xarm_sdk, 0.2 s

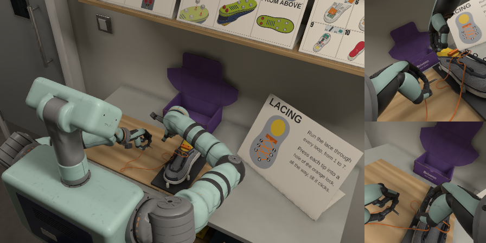R 513 77 155, -23 38 -89, 97 1 -25, 3, tips 15 28 90, 15 51 92, 5 36 62. L 481 142 112, 21 -39 -90, -97 3 -23, 0, tips 14 -32 90, 16 -44 92, 6 -38 52. Base. Camera -366 -492 1150, 66 37 -65, 49 -87 0
right.set_servo_cartesian([512.5, 76.9, 154.6, -164.6, -21.9, 84.5])
right.set_gripper_position(34)
right.move_thumb(14.9, 27.6, 90.3)
right.move_index(15.0, 50.7, 91.8)
right.move_middle(5.5, 36.1, 62.4)
left.set_servo_cartesian([480.8, 141.8, 111.9, -165.3, -22.2, -97.2])
left.set_gripper_position(0)
left.move_thumb(13.9, -32.5, 90.4)
left.move_index(16.0, -43.8, 92.3)
left.move_middle(5.7, -38.3, 52.4)
base.move(0.0, 0.0, 0.0)

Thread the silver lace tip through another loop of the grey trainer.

right.set_servo_cartesian([512.6, 77.2, 154.5, -164.6, -21.8, 84.5])
right.move_thumb(15.0, 27.5, 90.3)
right.move_index(14.7, 50.6, 91.6)
right.move_middle(5.4, 36.3, 62.0)
left.set_servo_cartesian([479.9, 140.1, 113.4, -164.9, -22.3, -95.7])
left.move_thumb(15.9, -42.5, 85.4)
left.move_index(18.0, -33.8, 85.3)
left.move_middle(5.8, -38.3, 52.3)
base.move(0.0, -0.1, 0.0)
